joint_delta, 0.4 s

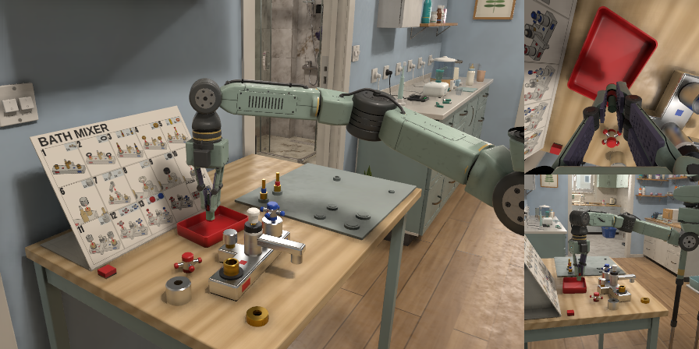R joints 34 103 -91 63 102 -95 -71, 866 -24 95, 0 0 -100, -99 -17 0, 13. Torso joints 600. Base. Camera 404 788 495, 35 -87 -34, -93 -38 0

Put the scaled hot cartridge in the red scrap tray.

R510474483524486530509488
